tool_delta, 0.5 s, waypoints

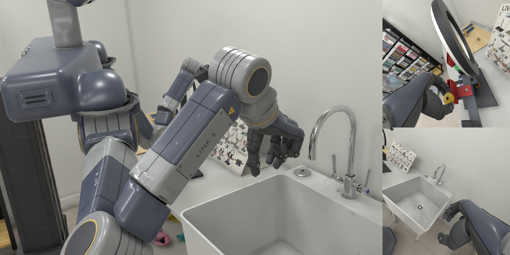R 112 334 655, -11 98 13, 76 0 65, 35, tips 15 22 124, 23 71 126, 7 72 126, -10 41 66, -21 39 60. L -93 517 1511, -5 100 -3, 64 1 -77, 22, tips 15 -28 124, 23 -64 125, 7 -65 125, -10 -43 56, -22 -42 51. Base. Camera 828, -3 36 93, 100 8 0

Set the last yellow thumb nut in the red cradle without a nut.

R500500500500500500501t500500500i500500500m500500500r500500499l500500500 L540493527500500485485t501489498i500505499m499505499r500500500l501501501 B500500500
